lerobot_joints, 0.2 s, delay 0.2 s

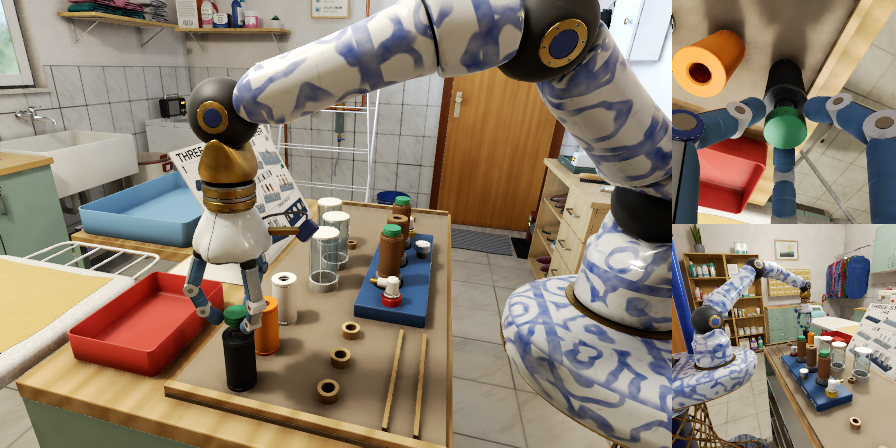R joints -40 48 -27 69 21 68 -72, 585 242 122, 1 0 -100, 9 100 0, 34, tips 0 -24 146, 22 13 146, -22 13 146. Torso joints 558. Base. Camera 348 620 422, 25 -89 -37, -96 -28 2
{"j1.pos": -39.7, "j2.pos": 47.7, "j3.pos": -27.0, "j4.pos": 68.5, "j5.pos": 21.0, "j6.pos": 67.7, "j7.pos": -71.9, "grip.pos": 24, "thumb_x.pos": 0.0, "thumb_y.pos": -23.9, "thumb_z.pos": 146.2, "index_x.pos": 21.9, "index_y.pos": 12.8, "index_z.pos": 145.6, "middle_x.pos": -22.0, "middle_y.pos": 12.9, "middle_z.pos": 146.1, "t1.pos": 557.6, "forward.pos": 0.0, "left.pos": 0.0, "turn_left.pos": 0.0}

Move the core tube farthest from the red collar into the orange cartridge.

{"j1.pos": -39.7, "j2.pos": 47.6, "j3.pos": -27.0, "j4.pos": 68.3, "j5.pos": 20.9, "j6.pos": 68.0, "j7.pos": -71.8, "grip.pos": 33, "thumb_x.pos": 0.0, "thumb_y.pos": -31.2, "thumb_z.pos": 146.2, "index_x.pos": 27.2, "index_y.pos": 16.2, "index_z.pos": 146.7, "middle_x.pos": -27.0, "middle_y.pos": 16.2, "middle_z.pos": 146.1, "t1.pos": 557.7, "forward.pos": 0.0, "left.pos": 0.1, "turn_left.pos": 0.0}
